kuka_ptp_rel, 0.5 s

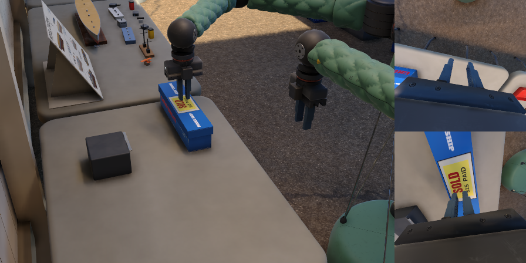R joints 88 67 -86 107 90 -92 -38, 731 -433 123, -1 0 -100, -98 20 1, 12. L joints 96 27 -88 120 96 -91 82, 581 -52 182, 0 0 -100, 20 98 0, 32. Torso joints 519. Camera 1358 709 836, -43 -72 -55, -86 51 0

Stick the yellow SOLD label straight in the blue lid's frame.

R: PTP_REL {A1 -1.56, A2 0.82, A3 -0.33, A4 0.76, A5 -1.45, A6 1.67, A7 -0.10}
R: GRIP(12.5)
